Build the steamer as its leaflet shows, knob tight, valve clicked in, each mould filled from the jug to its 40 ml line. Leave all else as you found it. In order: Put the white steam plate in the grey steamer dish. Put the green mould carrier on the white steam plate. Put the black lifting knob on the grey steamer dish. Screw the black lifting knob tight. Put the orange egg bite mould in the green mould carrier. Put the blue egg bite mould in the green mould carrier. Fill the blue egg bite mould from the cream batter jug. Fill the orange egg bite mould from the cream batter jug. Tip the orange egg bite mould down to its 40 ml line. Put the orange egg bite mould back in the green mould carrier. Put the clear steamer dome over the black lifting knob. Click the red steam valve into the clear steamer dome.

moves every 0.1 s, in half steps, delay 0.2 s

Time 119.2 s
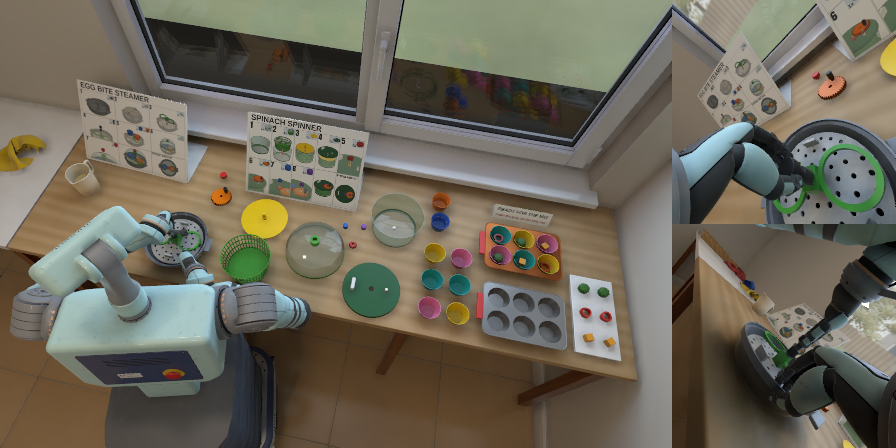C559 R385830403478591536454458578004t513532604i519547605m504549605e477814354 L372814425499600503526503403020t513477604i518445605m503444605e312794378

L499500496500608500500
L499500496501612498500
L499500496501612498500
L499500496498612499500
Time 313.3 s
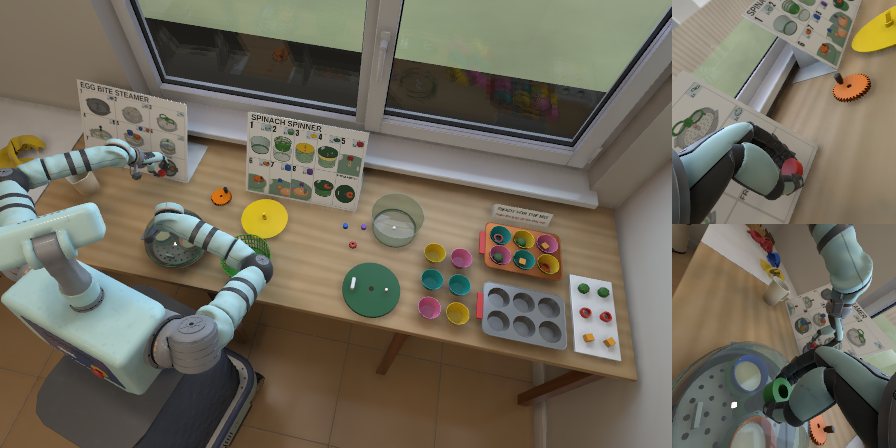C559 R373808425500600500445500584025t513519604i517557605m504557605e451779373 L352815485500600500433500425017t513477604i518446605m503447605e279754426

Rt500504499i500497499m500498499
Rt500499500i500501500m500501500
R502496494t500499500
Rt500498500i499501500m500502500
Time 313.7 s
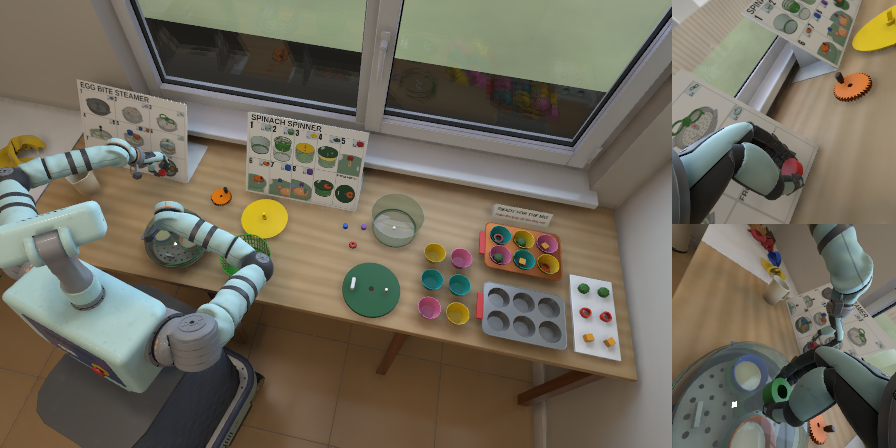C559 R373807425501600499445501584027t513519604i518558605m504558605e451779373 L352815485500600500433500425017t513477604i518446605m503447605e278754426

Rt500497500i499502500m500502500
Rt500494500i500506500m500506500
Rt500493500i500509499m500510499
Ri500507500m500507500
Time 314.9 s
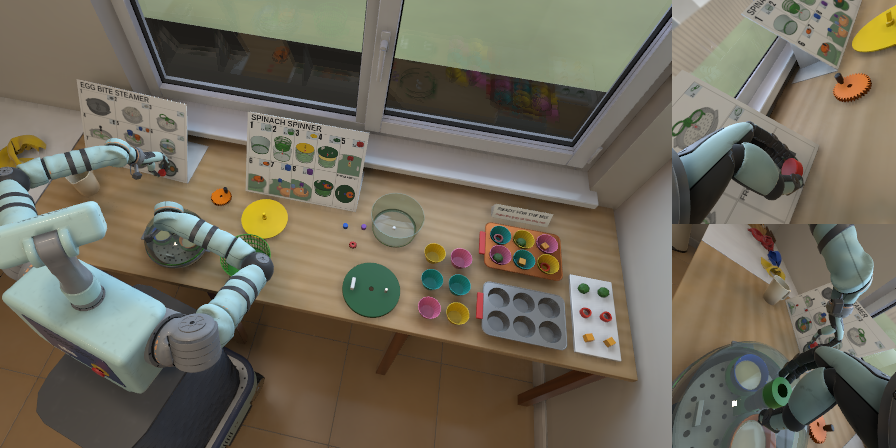C559 R373807424501600499445501584046t513510604i517569605m504569605e451779373 L352815485500600500433500425017t513477604i518446605m503447605e278754426

hold
hold
hold
R501474496 L506484481500510500500
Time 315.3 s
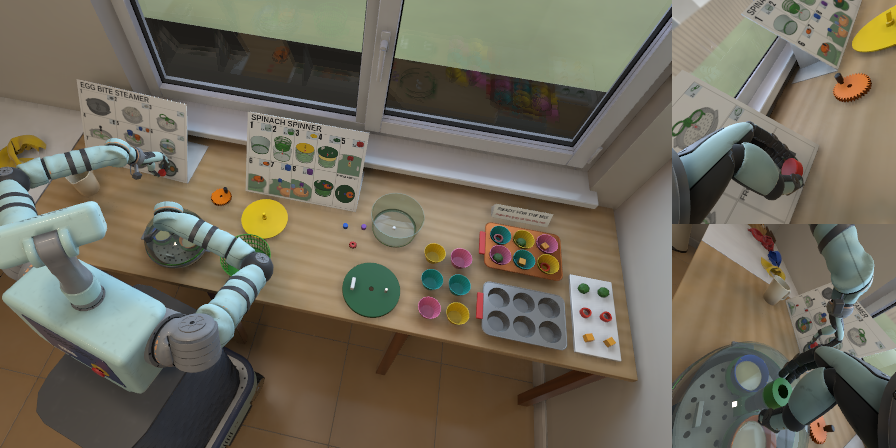C559 R373807424501600499445501584046t513510604i517569605m504569605e451779373 L352815485500600500433500425017t513477604i518446605m503447605e278754426

R508454494 L512472464500520500500
R537460483 L518460447500532500500
R568476472 L522450434500542500500
R587488468 L527442418500550500500
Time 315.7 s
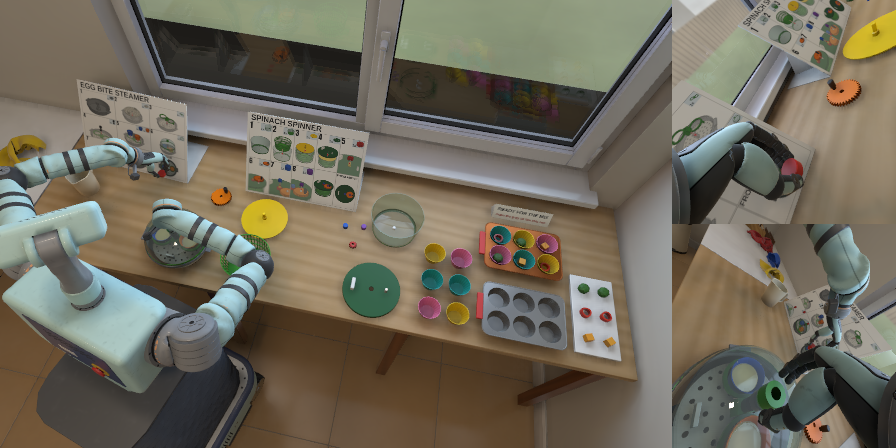C559 R374802424501600499445501584046t513510604i517569605m504569605e454775374 L354811480500600500426500433017t513477604i518446605m503447605e276750425

R592494465 L531440409500554500500
R590498465500500500500 L534446404500558500500
R589498467 L533458401497562501500
R587498468e562502434 L534472398497564501500
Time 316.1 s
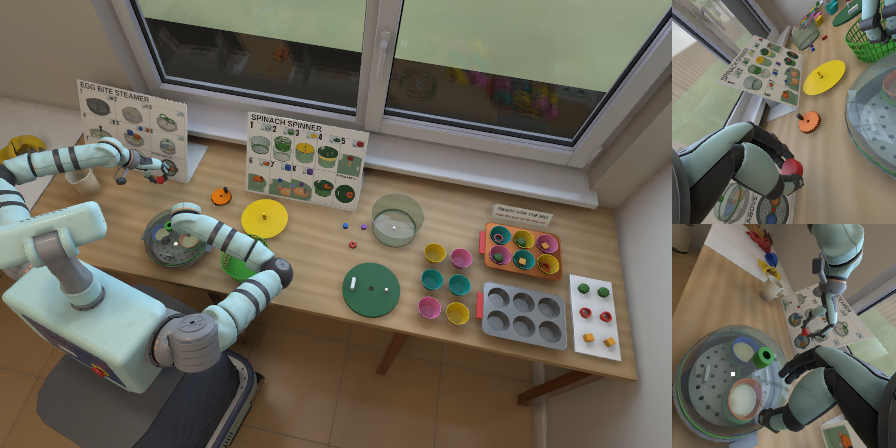C559 R390799418500600500445500584046t513510604i517569605m504569605e467775366 L359801465500600501408500460017t513477604i518446605m503447605e273745423

R580500468 L534484398498562499500
R566500474500500500500 L531490407498560499500
R546498482 L527494420498556499500
R522498491 L525498426498546499500
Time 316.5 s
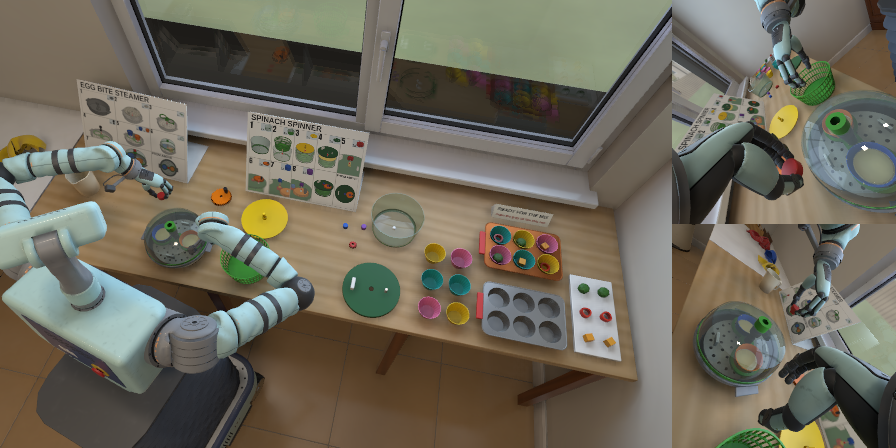C559 R409800411500600500445500584046t513510604i517569605m504569605e481775352 L366795444500600501400500505017t513477604i518446605m503447605e274744424

R508498496 L524502430498536499500
L517512451500522500500
L508522475500510500500
L504516489498504499500
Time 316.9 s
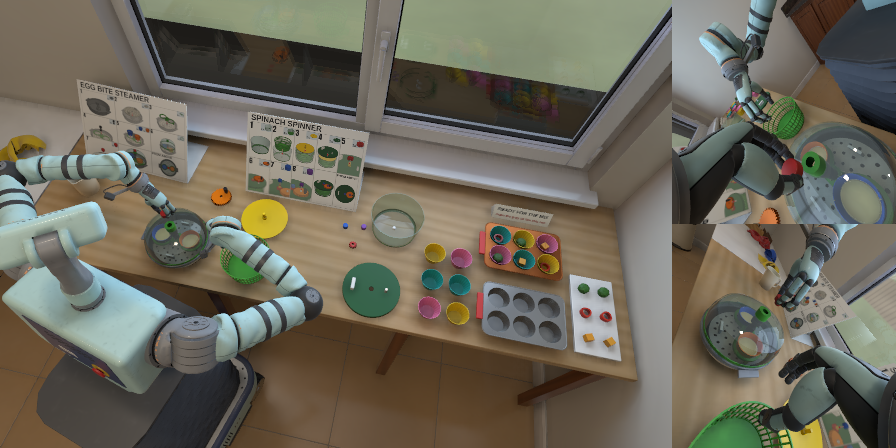C559 R415800409500600500445500584046t513510604i517569605m504569605e485774347 L372795427500600500408500540017t513477604i518446605m503447605e280748427

hold
hold
hold
hold
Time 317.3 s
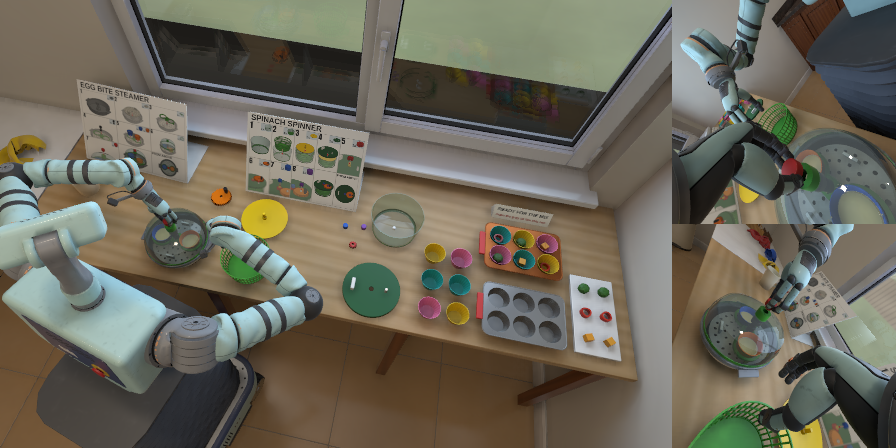C559 R415800409500600500445500584046t513510604i517569605m504569605e485774347 L373798424500600500410500544017t513477604i518446605m503447605e281751428

hold
L498498499
hold
hold
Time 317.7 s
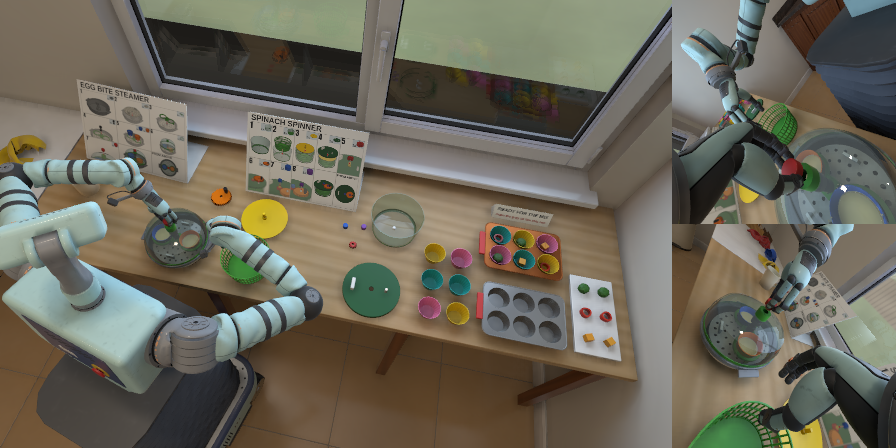C559 R415800409500600500445500584046t513510604i517569605m504569605e485774347 L373798424500600500410501544017t513477604i518446605m503447605e281751428

hold
hold
L501498496
L501502496
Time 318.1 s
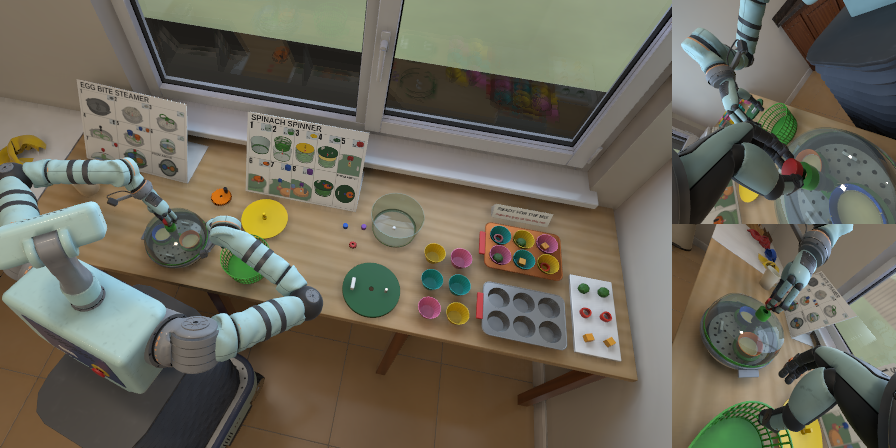C559 R415800409500600500445500584046t513510604i517569605m504569605e485774347 L373799424500600500410501544017t513477604i518446605m503447605e281751428

L501506498
L501506498
L501508498
L501508498502500501500
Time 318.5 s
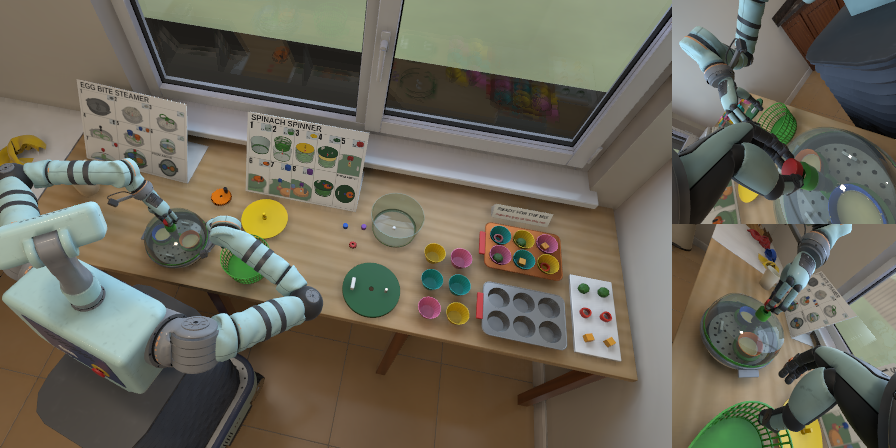C559 R415800409500600500445500584046t513510604i517569605m504569605e485774347 L373800424500600500410501544017t513477604i518446605m503447605e281752428

L501506498
L499504497
L499504497
L501502498
